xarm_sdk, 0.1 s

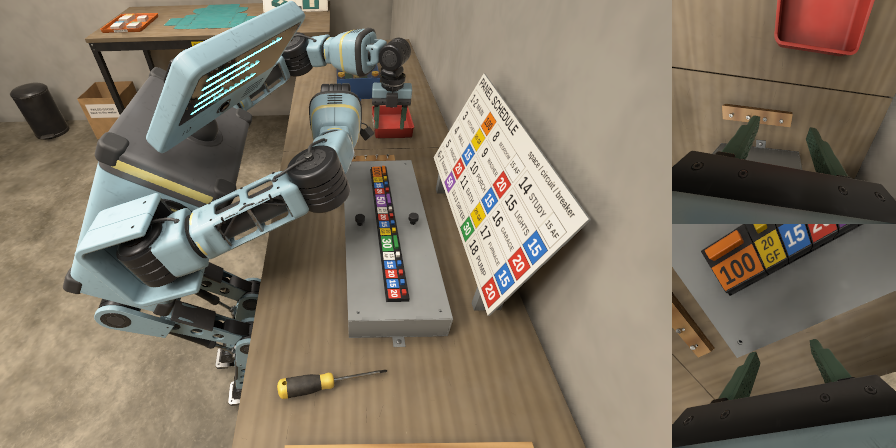R 436 126 944, 0 1 -100, -25 -97 -1, 70. L 605 305 977, 0 1 -100, 99 -14 0, 65. Base. Camera 400 -763 1565, 2 73 -68, 100 -5 -2
right.set_servo_cartesian([436.3, 125.7, 943.7, -179.3, 0.1, -14.5])
right.set_gripper_position(543)
left.set_servo_cartesian([604.8, 305.3, 977.2, -179.9, -0.8, 81.9])
left.set_gripper_position(503)
base.move(0.0, 0.0, 0.0)

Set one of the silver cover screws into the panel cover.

right.set_servo_cartesian([438.4, 128.1, 942.1, -179.5, 0.2, -14.5])
left.set_servo_cartesian([607.2, 307.9, 974.7, -179.8, -0.5, 81.9])
base.move(33.3, 27.0, 3.6)
